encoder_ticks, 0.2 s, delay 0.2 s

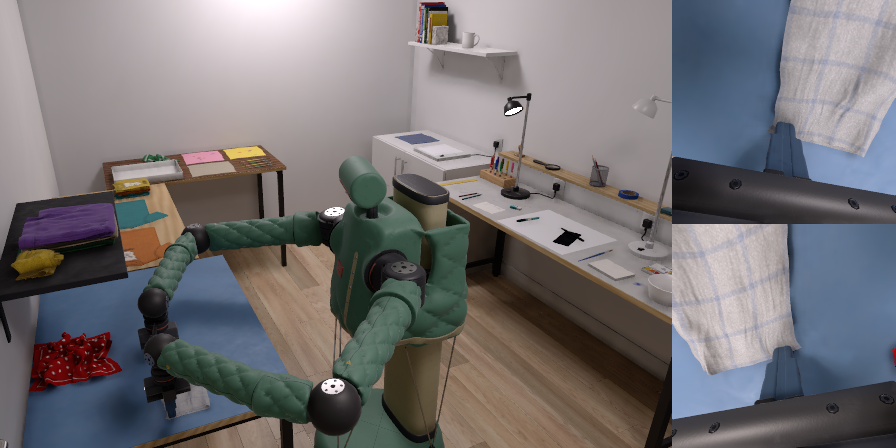R joints 83 30 -84 100 85 -91 -21, 774 -18 15, 0 3 -100, 100 0 0, 0. L joints 90 47 -93 103 90 -86 -34, 782 218 15, -1 -3 -100, -100 0 1, 0. Torso joints 466. Base. Camera 838 1439 1065, -38 -84 -40, -91 41 0
2997,2388,1091,3185,3012,1009,1815,0,3074,2588,992,3225,3075,1074,1662,0,466,0,0,2048

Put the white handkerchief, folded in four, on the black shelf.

3005,2402,1117,3199,3031,1004,1845,12,3088,2592,1012,3235,3087,1054,1741,15,473,0,0,2048
